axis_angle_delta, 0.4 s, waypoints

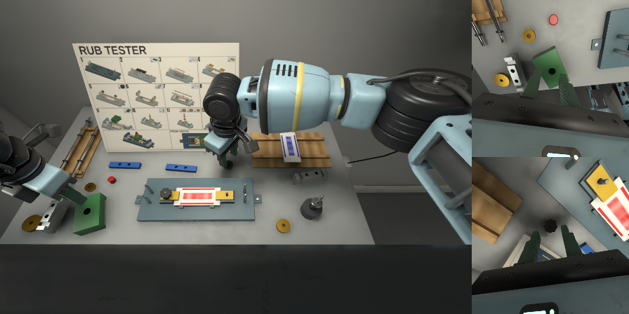R 480 22 54, 0 -1 -100, -81 59 0, 39. L 346 374 91, 0 0 -100, -34 -94 0, 33. Base. Head 0 56. Camera 169 0 515, 56 0 -83, 0 -100 0

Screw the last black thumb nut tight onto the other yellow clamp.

right position: 0.0 0.0 0.0; rotation: 0.20 -0.05 -0.98 0.1
left position: -1.2 7.4 -1.8; rotation: 0.02 0.00 1.00 16.2
base: 0.0 0.0 0.0
head: -0.1 0.0
